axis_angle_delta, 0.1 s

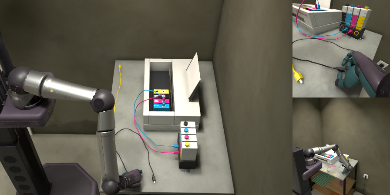R 491 -177 -3, -18 46 -87, 94 35 0, 15, tips 18 26 106, 17 68 107, 7 44 73, -10 41 62, -22 39 57. Base. Camera 563 -1030 1448, 1 69 -73, 100 -1 0

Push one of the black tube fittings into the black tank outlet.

position: 0.1 0.0 0.0; gripper: 1.5; thumb: 0.0 0.0 0.0; index: 0.0 0.0 0.0; middle: 0.0 0.0 0.1; ring: 0.0 0.0 0.3; little: 0.1 0.0 0.2
base: 0.0 0.0 0.0
